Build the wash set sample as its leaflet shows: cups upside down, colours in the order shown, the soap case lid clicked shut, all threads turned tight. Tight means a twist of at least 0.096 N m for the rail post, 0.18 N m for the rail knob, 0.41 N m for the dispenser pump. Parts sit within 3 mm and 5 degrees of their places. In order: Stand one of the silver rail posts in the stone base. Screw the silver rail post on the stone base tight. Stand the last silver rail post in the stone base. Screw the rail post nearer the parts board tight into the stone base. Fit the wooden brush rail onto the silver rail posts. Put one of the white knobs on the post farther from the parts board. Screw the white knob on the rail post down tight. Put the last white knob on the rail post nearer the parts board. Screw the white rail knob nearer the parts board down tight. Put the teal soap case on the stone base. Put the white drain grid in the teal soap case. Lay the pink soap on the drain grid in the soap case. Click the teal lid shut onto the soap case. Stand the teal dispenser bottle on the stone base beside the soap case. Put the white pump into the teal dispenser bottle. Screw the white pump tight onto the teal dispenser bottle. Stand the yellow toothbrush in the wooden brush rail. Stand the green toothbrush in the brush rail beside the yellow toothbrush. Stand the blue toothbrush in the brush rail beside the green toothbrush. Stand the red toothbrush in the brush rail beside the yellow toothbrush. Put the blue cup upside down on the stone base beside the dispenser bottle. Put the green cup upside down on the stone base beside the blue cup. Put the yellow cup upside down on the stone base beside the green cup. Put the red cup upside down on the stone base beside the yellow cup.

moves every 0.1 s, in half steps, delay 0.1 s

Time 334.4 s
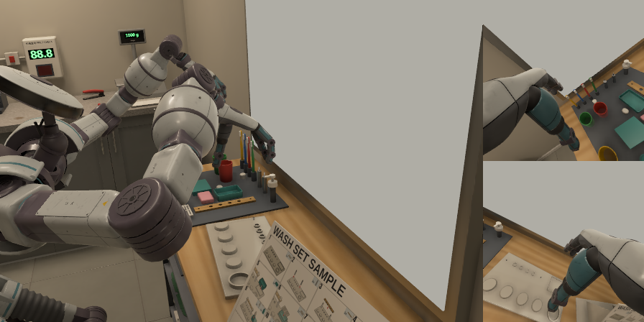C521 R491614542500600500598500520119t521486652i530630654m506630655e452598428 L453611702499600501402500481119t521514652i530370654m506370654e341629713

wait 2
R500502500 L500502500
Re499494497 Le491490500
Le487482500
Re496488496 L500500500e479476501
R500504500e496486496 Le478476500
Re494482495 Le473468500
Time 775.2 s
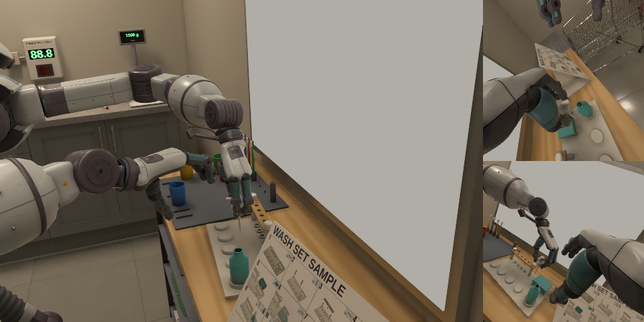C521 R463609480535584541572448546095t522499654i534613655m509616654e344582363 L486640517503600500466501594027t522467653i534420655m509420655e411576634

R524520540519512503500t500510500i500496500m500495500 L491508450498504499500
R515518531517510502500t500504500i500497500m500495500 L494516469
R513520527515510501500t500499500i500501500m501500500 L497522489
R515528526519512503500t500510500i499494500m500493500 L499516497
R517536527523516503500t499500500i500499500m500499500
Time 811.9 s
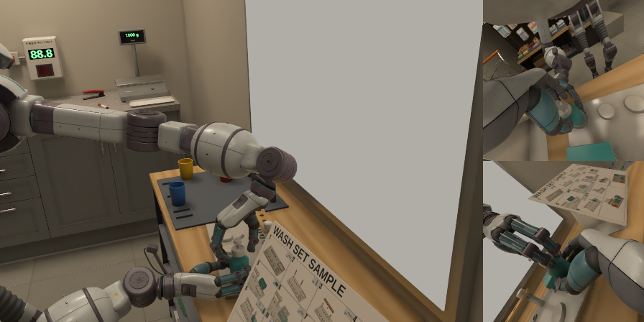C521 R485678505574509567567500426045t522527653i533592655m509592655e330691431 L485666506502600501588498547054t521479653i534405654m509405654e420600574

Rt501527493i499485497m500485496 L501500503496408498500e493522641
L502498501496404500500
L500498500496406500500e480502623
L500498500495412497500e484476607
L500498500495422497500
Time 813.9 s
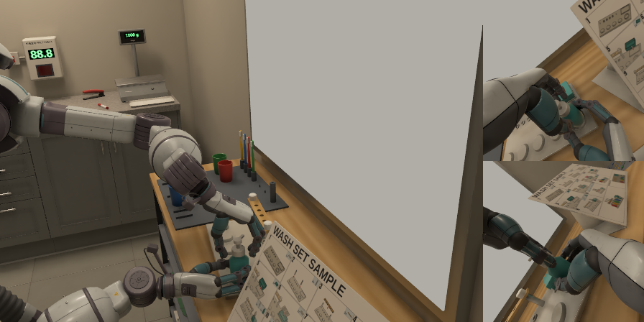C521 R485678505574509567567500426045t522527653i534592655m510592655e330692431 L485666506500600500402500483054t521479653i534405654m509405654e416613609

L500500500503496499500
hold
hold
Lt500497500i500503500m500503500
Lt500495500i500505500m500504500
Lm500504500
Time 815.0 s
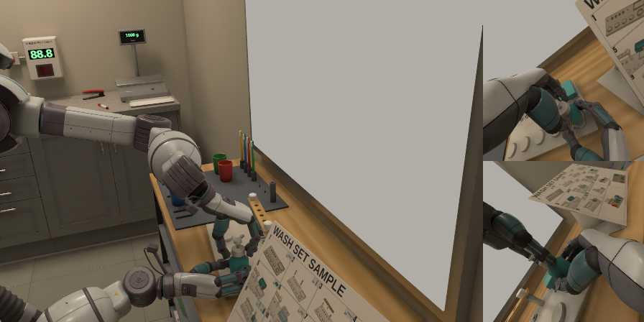C521 R485678505574509567567500426045t521527653i534592655m510592655e330692431 L485667506500600501403501476040t522473653i534413654m509412654e416613606

Li500504500m500504500
Lt500496500i500504500m500504500
Lt500496500i500504500m500504500
Lt500496500i500505500m500499500
Lt500498500i500501500m500501500
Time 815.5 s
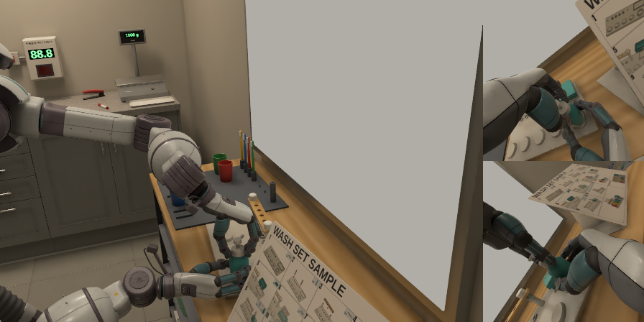C521 R485678505574509567567500426045t521527653i534592655m510592655e330692431 L485666506500600501403501476029t522468653i534419655m509417655e416613606

Lt500491498i499504499m500505499
Lt501488497i499506498m500507498
hold
L500500500500506500500t501487497i499508498m500508498e501492507
L500500500500518500500e499490520
L500500500499536502500t501486497
L500500500499556502500m499507497
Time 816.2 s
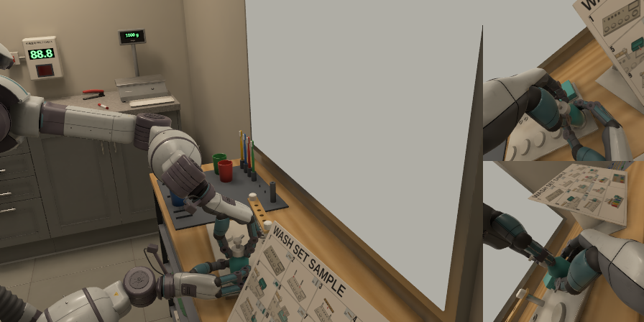C521 R485678505574509567567500426045t522527653i534592655m510592655e330692431 L485666506501600502402501482027t522466653i534420655m509419655e416612608

Rt502527493m499485495 L502500501500572500500t501484496i499509498m499508497e488486561
L501502503499582502500t501482495i499509497m500509496
L499502502499586502500t501481495e486484556
L500500500497584501500e494458545
L500500500497580501500m499508497e506424528
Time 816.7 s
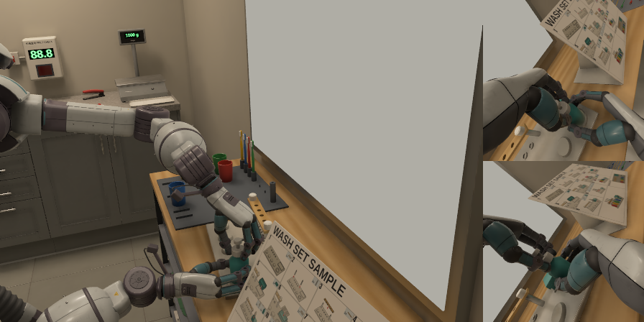C521 R485678505574509567567500426045t522527653i534592655m509592654e330692431 L484667506501600503411499546026t522467653i534421654m509419654e413608622

L502500501497572501500e508426511
L502500501496564503500e505458498
L502500501498560504500
L502502501498560504500
L500500500498562504500e504538471
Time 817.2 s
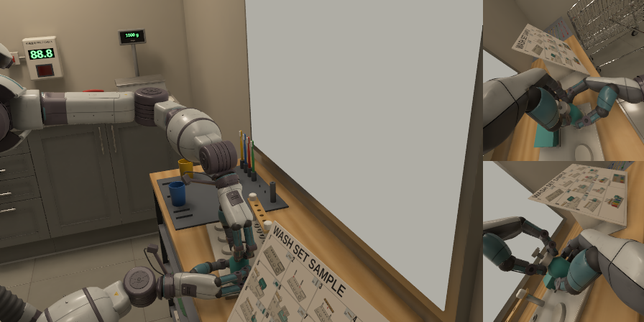C521 R485678505574509567567500426045t522527653i534592655m509592654e330691432 L485667507502600501458500591026t522466653i534421654m508419654e415596624

L501502498499568502500
L501502498499574502500
L499502497501580503500e516522418
L499502497501584503500
L499502497502588501500
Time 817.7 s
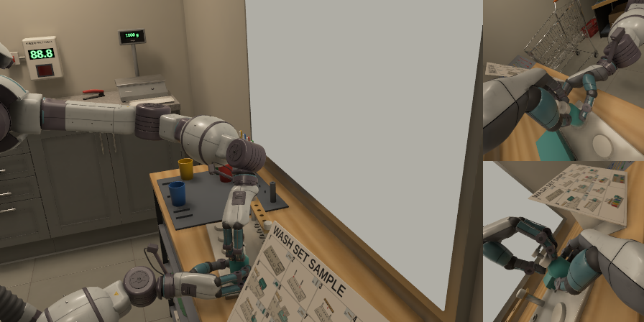C521 R485678505574509567567500426045t522527653i534592655m509592654e330692432 L485667507502600499522501598026t522466653i534421654m508419654e417605611

L499502497502588501500e520480370
L498502495504584502500
L498502495504580502500
L497500496504568502500
L497500496504550502500
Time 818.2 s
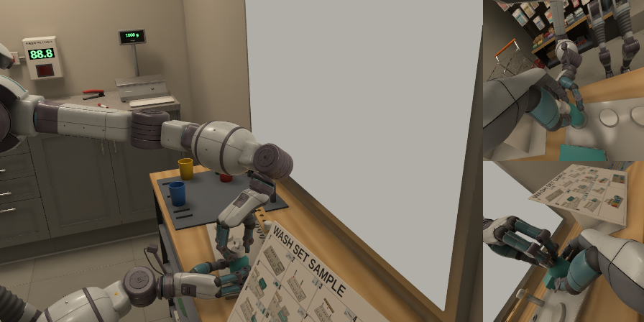C521 R485678505574509567567500426045t522527653i534592655m509592654e330692432 L485667507501600497585501553026t522466653i534421654m508420654e420602579

L497500496504530500500
L497502496504514500500
hold
hold
Lt500485496i498507498m500506498
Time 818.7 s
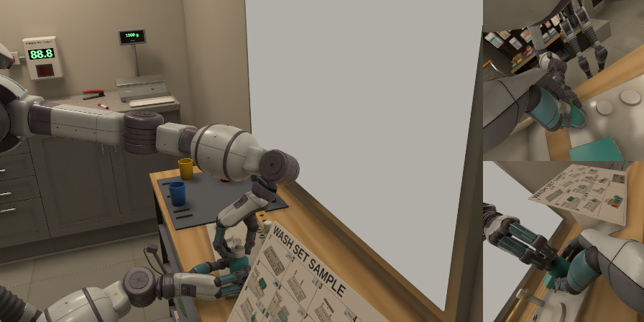C521 R484678505574509567567500426045t522527653i534592655m509592654e330692432 L485667507500600499595500530026t523466653i534421654m508420654e419599565

Lt500494499i499503500m500502500
Lt500501500i501500500m500499500
Li501500500
Li500499500
Lt499500500m500499500
Lt499502500i500497500m500497500
Lt499505500i500492500m500493500
Lt499509499i500489500m500490500
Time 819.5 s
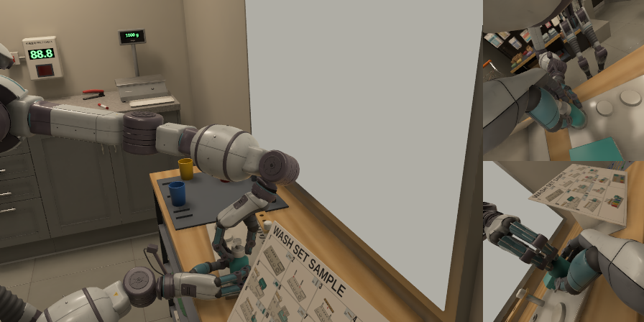C521 R484678505574509567567500426045t522527653i534592655m509592654e330692431 L485667506500600499595500530032t523470654i534419655m508417654e419599565

Lt499511499i499489500m500490500
Lt499506500
Lt500501500
Lm501499500
Lt500499500i500499500
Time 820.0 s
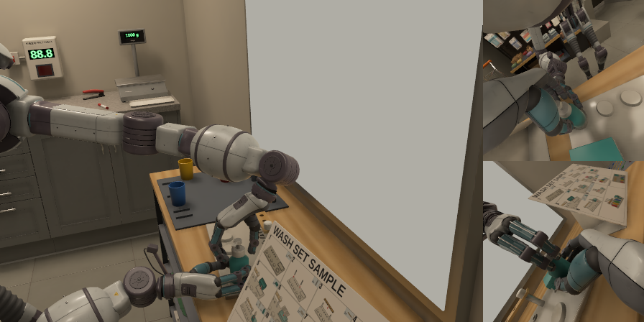C521 R485678505574509567567500426045t522527653i534592655m509592654e330692432 L485667506500600499595500530054t522480653i534405655m509405654e419599565

hold
L500498500500488500500
L500498500500470500500
L501500503500446500500e508510595
L501502503498426499500
L503500504498412499500
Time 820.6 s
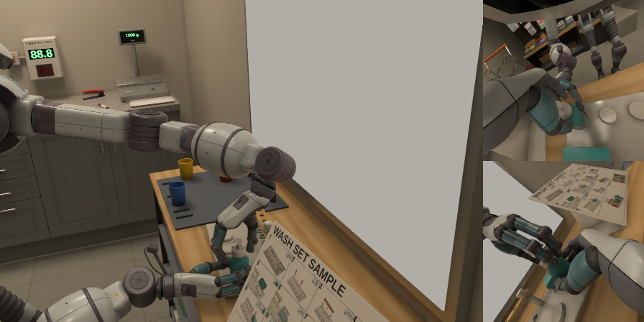C521 R485678505574509567567500426045t522527653i534592655m509592654e330692431 L485667506500600501582499557054t521480653i534405655m509405654e420601575

L502498501498404499500e488520646
L500496500496404498500
L500496500494408499500e480490623
L500498500494416499500e483470600
L500498500496426498500
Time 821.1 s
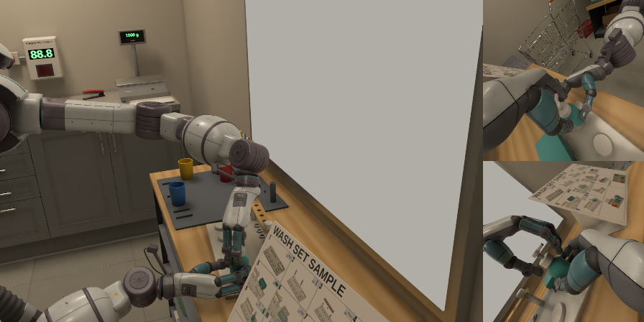C521 R485678505574509567567500426045t522527653i534592655m509592654e330692431 L485667506500600502511498599054t521480653i534405655m509405654e418603610

L498500499496432498500
L501496498495436497500e494450540
L500498500496440498500
L500498500498444499500
L500500500498450499500e497476510
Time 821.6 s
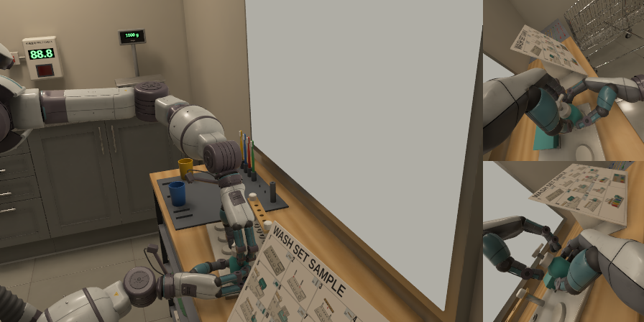C521 R485678505574509567567500426045t522527653i534592655m509592654e330692431 L485667506499600501452499588054t522480653i534405655m509405654e416590623

L501500498499460497500
L501500498499474497500
hold
hold
hold
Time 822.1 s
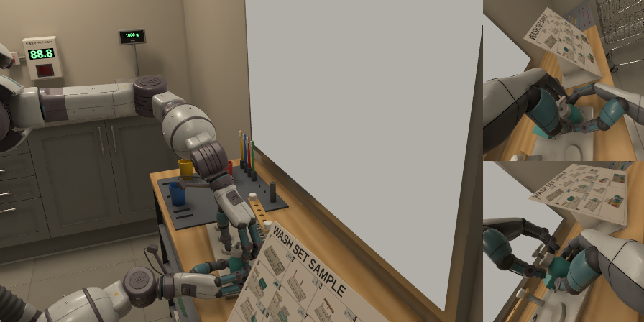C521 R485678505574509567567500426045t522527653i534592655m509592654e330692432 L485667506500600500431500573054t521480653i534405655m509405654e416586624

Lt500498500i500503500m500502500
Lt500495500i500505500m500504500
Li500505500m500504500
Lt500496500i500505500m500504500
Lt500496500i500505500m500504500
Li500505500m500504500
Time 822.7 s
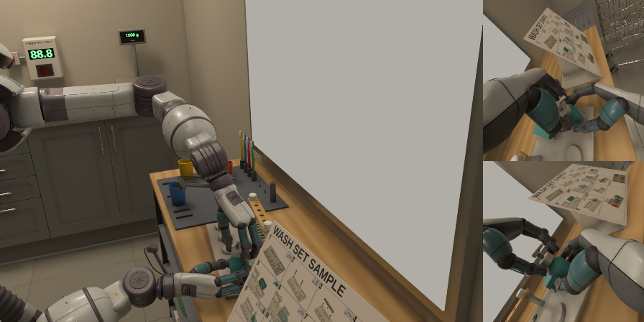C521 R485678505574509567567500426045t522527653i534592655m509592654e330691432 L485667506500600500431500573044t522475653i534411655m509410654e416586624

Lt500496500i500505500m500504500
Lt500496500i500505500m500504500
Lt500496500i500505500m500504500
Lt500501500i500505500m500504500
L500500500i500505500m500504500
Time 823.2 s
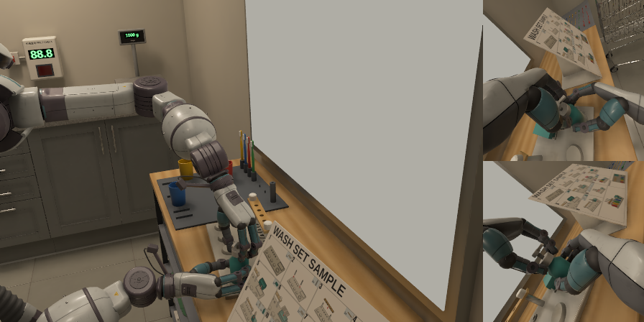C521 R485678505574509567567500426045t522527653i534592655m509592654e330691432 L485667506500600500431500573032t522471653i534419655m509417654e416586624

Li500505500m500504501
Li500506500m500504500
Lt500497500i500502500m500501500
Lt501483497i499507497m499506497
Lt502471492i498513495m499511495
L499500502500502500500t503465488i497517493m499515493
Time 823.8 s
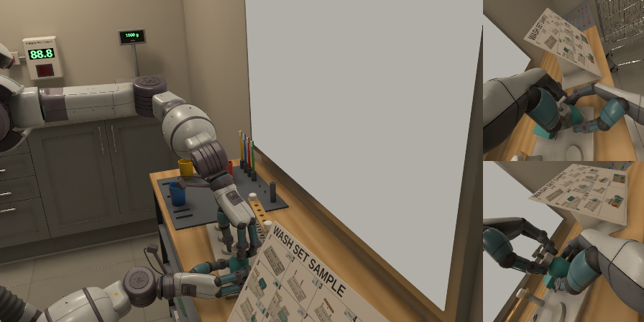C521 R485678505574509567567500426045t522527653i534592655m509592654e330692432 L485666506500600500431500573028t522471653i534424655m509421654e416586624

L500500500500510500500t503466489
L500500500500522500500t503466489i497519493m499517493
L500500500500536500500
L499500502500542500500
L499500502501534503500e501518494
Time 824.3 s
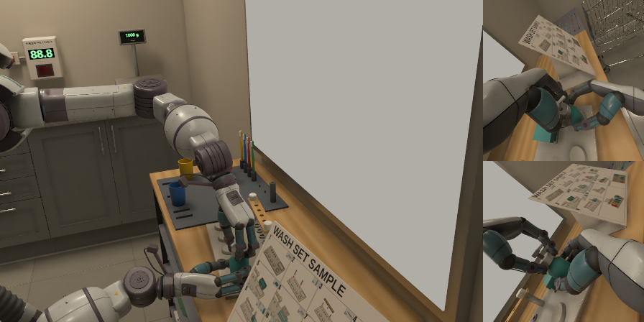C521 R485678505574509567567500426045t522527653i534592655m509592654e330692432 L485667506500600500444500583025t522469653i535425654m509422654e415588624

L500500500501522503500
L500500500500512500500
L500500500
hold
hold
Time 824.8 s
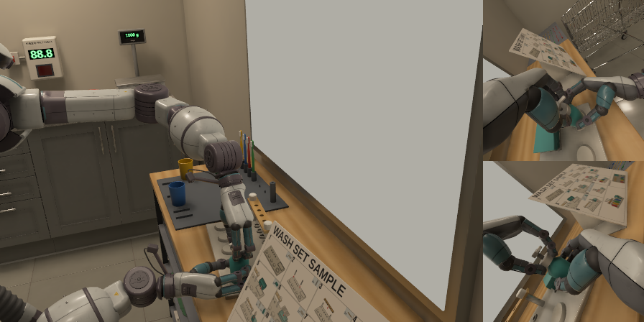C521 R485678505574509567567500426045t522527653i534592655m509592654e330692432 L485667506500600500460500592025t522469653i535425654m509422654e415591623

L500500500500508500500
L500500500500518500500
L499500502499522502500
L499500502499522502500
L500500500500522500500
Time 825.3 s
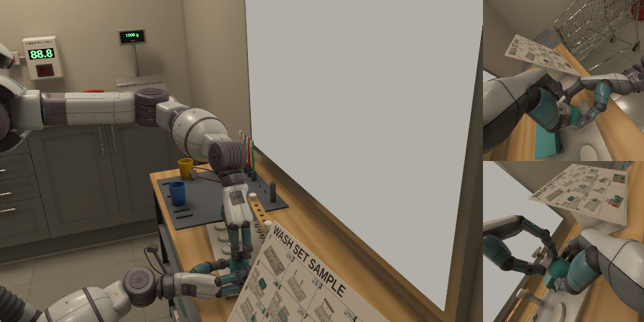C521 R485678505574509567567500426045t522527653i534592655m509592654e330692432 L485666506500600500472500596025t522469653i535425654m509422654e415595622

L500500500502522501500
L500500500502522501500e504508484
L500500500500522500500
L500500500500522500500
L500500500501522503500m500515494
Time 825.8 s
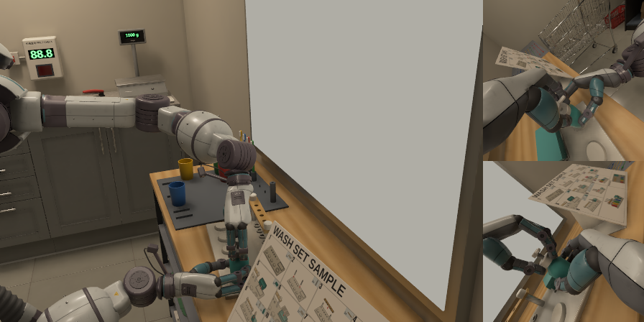C521 R485678505574509567567500426045t522527653i534592654m509592654e330692432 L485667506500600500492500600025t523469653i535425654m509422654e416599619

L500500500502522501500
L500500500500522500500
L499500502500522500500
L499500502500524500500e506502476
L500500500502524501500t498466488
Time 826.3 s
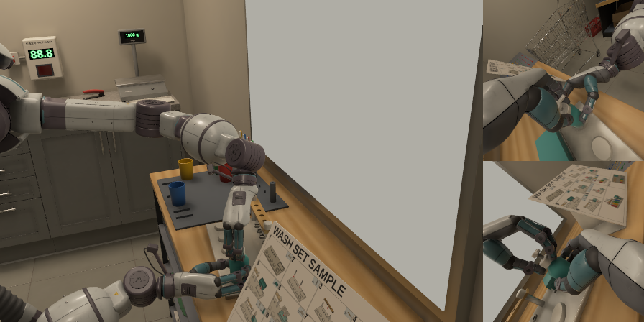C521 R485678505574509566567500425045t522526653i534591654m509592654e330692432 L485666506500600500513500599024t526468653i535425654m509423654e417602614

L500502500502522501500
L498502499500522500500
L499500502500524500500t495466488m499513494
Rt501529492m499487496 L500500500502524501500
L500500500502522501500
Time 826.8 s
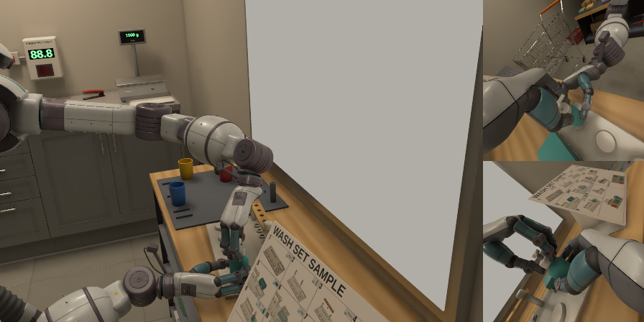C521 R485678505575509566566500425045t522526653i534591654m509591654e330692432 L485666507500600500533500594024t527468653i535425654m509423654e418603607

L500500500500518500500
L500500500500514500500t493467488
L500500500502510501500
L500500500502510501500
L498500499500510500500t491467488m500513495
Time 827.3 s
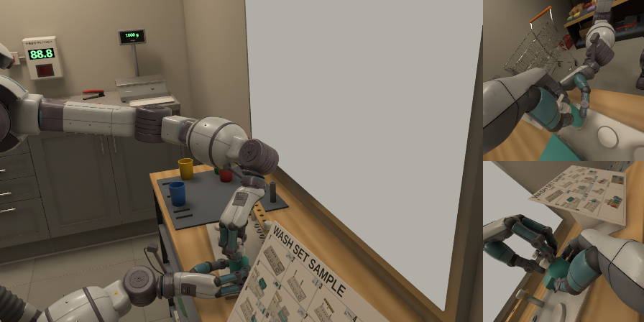C521 R485678505575509566566500425045t522526653i534591654m509591653e329692433 L485666506500600500544500590023t528468653i535425654m509423653e419603602

L498500499500510500500
L500500500500510500500
L500500500500510500500t490467488e503492486
L500500500500512500500
L500500500500512500500t489467488
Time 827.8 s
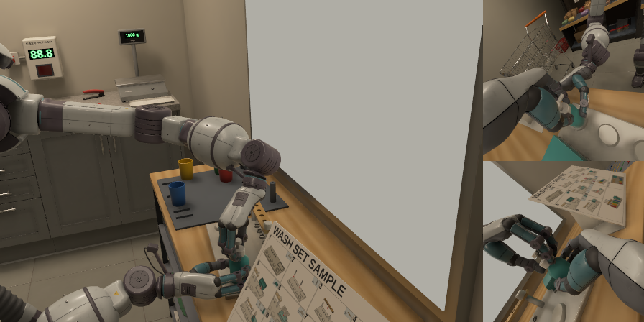C521 R485678505575509566566500425045t522526653i534591654m509591653e329692433 L485666506500600500549500587023t528468653i535425654m509423654e419603600

Rt501530492m499488498 L500502500500510500500
R500500500500500500500 L500500500500498500500
Lt487467488
L499500502500500500500
L500500500
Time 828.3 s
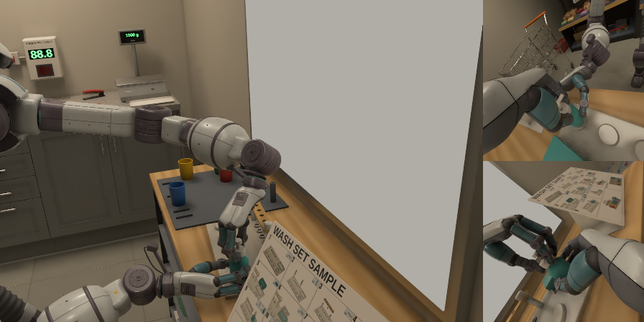C521 R485678505576509564565500424045t522526653i534591654m508591654e329693434 L485666507500600499549501587023t526468653i535425654m509423654e419603600

hold
Rt500516497i500493499m500494499
R498500499t499500500i500499500m500499500 Lt487467488i496517494
R496500498t500499500i500501500m500501500
R496500498
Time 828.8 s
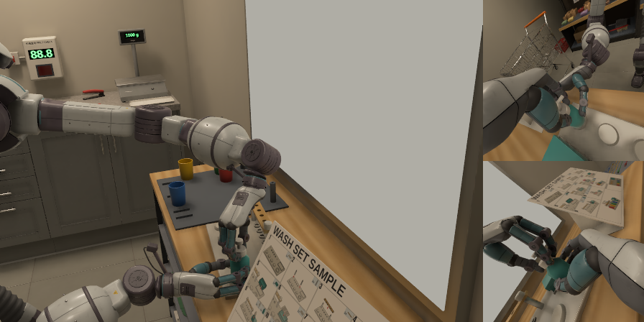C521 R484678504576509564565500424046t522525654i534592654m508591654e329693434 L485666507500600499549500587024t519468653i534427654m509421655e419603600

R492498494t500499500i499500500m500501500 Lt499468489i497513495m499518493
R481498485t500498500i500499500m500501500 Lt505469490i498511496m499520492
R467496473t500495500i500503500m500505500
R454494459t500491500i500508500m500508500e442490478 Lt509469491
R452494458t500490500i500511500m500511500e436494488
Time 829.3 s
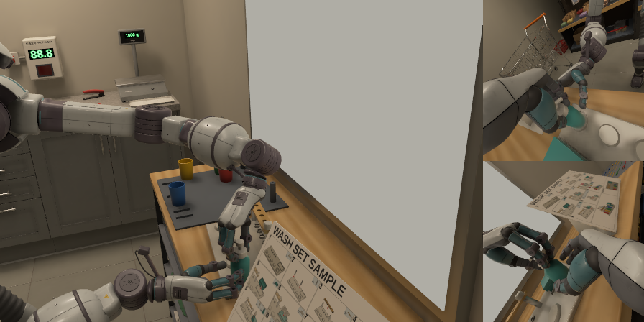C521 R479677499575509565566500425054t522521654i533596654m508595654e324691430 L484666506500600499550501586022t510467652i534430653m511418655e419603599

R463496467t500489499i500512500m500511500 Lt509468490
R479498480t500490499i500511500m500511500
R493500492t500492500i500507500 Lt511468490
Ri500502500m500503500
Ri500499500
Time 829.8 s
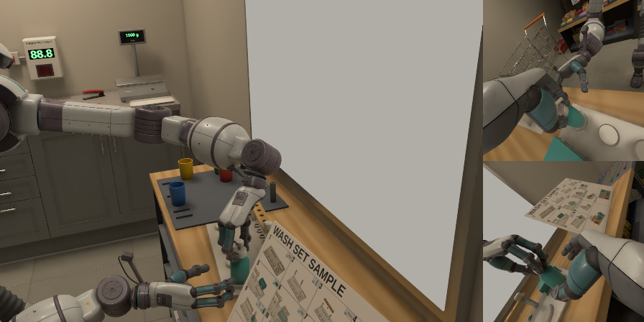C521 R471676493575509566566500425085t521506653i533612655m509611654e313689427 L484666506500600499551501586023t513467652i534429654m511418655e419603599

R500500500 Lt510467489i497512495m497520491
hold
Lt510467489
hold
hold
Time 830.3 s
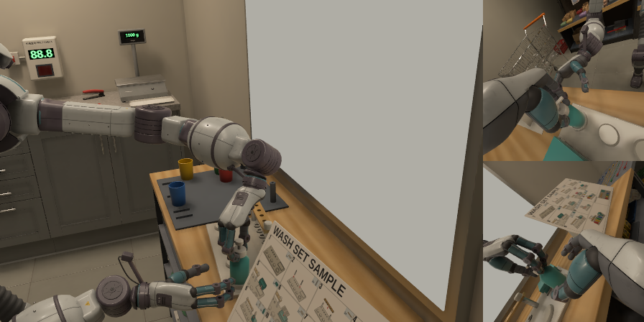C521 R471676493575509566566500425086t521505653i533611655m509611654e313689427 L484666506500600499551501586024t518468653i534428654m510420654e419603599

Lt507470490i497512495m498517493
Lt507468490i497514495m498518493
Lt505472492i497512496m499516494
Lt503477493i497511496m500513495
hold
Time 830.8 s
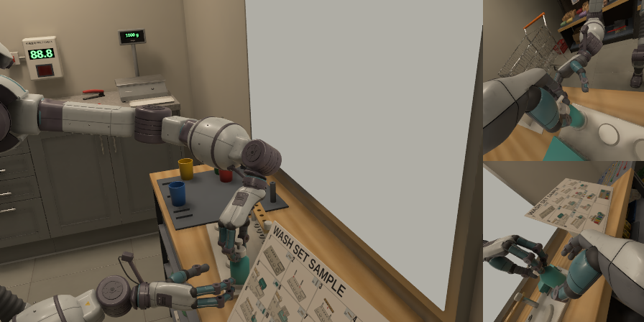C521 R471676493575509566566500425086t521505653i533611655m509611654e313689427 L485666506500600499551501586024t522468653i534426654m509421654e419603599

L500500500500496500500
L500500500500490500500
L502500501500482500500
L500500500500472500500
L500502500500472500500
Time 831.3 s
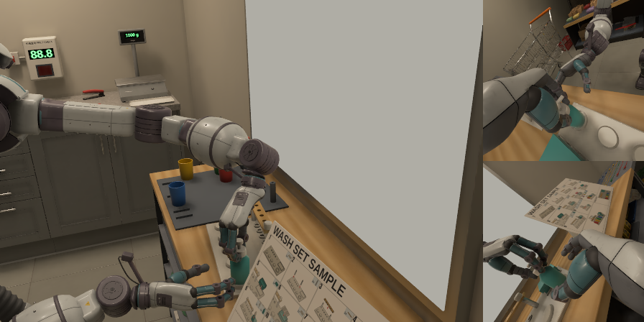C521 R471676493575509566566500425086t521505653i533611655m509611654e313689427 L485666506500600500541501591024t522468653i533426654m509421654e419603602

L500502500498480499500t502473492i498513495m500514494e496494529
L501500498498488499500t502474493i498512496m500513495
hold
Lt502476493i498511496
L500502500
hold
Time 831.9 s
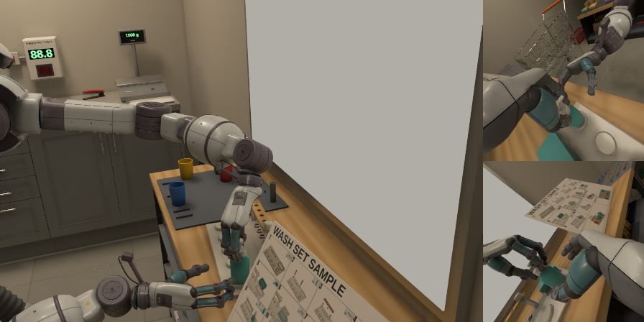C521 R471676493575509566566500425086t521505653i533611655m509611654e313689427 L485666506500600499529501596024t522468653i534426654m509421654e418602608

hold
Lt501482495i498508497m499510496
Lt500495499i499502499m500503499
Lt500501500i500499500m500499500
hold
Li500499500m500499500
Lt501500500i500499500m500499500
Lt500503500i500496500m500497500
L500500500t500506500i500489500m500493500
Lt500509500i499482500m500490500
Lt500509500i499484500m500489500
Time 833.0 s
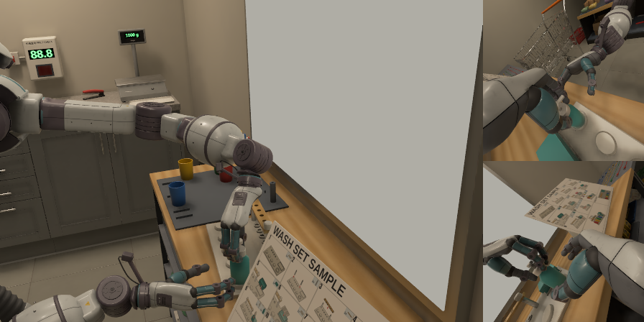C521 R472676493575509566566500425086t521505653i533611655m509611654e313689427 L485667506500600499529501596035t522473653i534420654m509415654e418603608

Lt500510500i499488500m500490500
Lt500510500i500490500m500490500
Lt500511500i500490500m500489500
Lt500508500i500491500m500491500
Lt500504500
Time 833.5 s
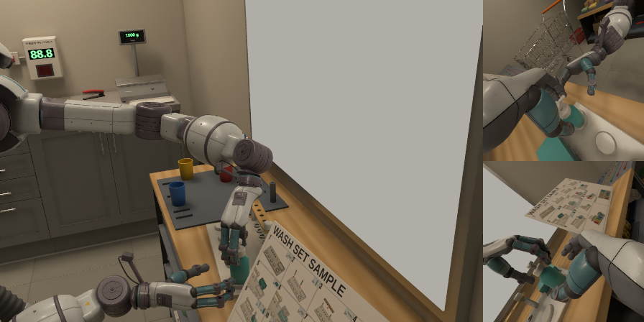C521 R472676493575509566566500425086t521505653i533611655m509611654e313689427 L485666506500600499529501596070t521488653i534398654m509398655e418603608

Lt500501500
L500498500t500499500
L500490500
L500478500
L500464500
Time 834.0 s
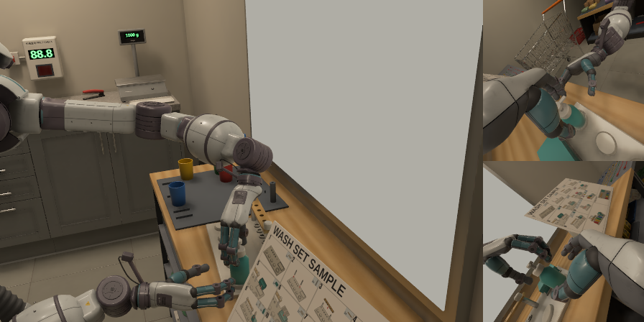C521 R472676493575509566566500425086t521505653i533611655m509611654e313689427 L485665506500600499529501596078t521492653i533393654m509393654e418602608

L500450500
L498434499
L499426502e503456506
L498436512501500498500
R500496500 L496458529500498496500
